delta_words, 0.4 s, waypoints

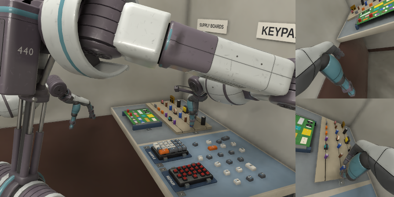R 218 482 1119, 0 100 0, 16 0 99, 11, tips 21 36 153, 23 81 155, 9 54 93. L -332 542 1227, 1 100 5, -57 5 -82, 119, tips 21 14 152, 30 -130 154, 6 -130 154. Base. Camera 528, 1 32 95, 100 -2 0

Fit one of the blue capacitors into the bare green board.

R down 1 tipaway 0 close 10t500507500i501492500m500500499 L right 0i500500500m500500500 B499500500
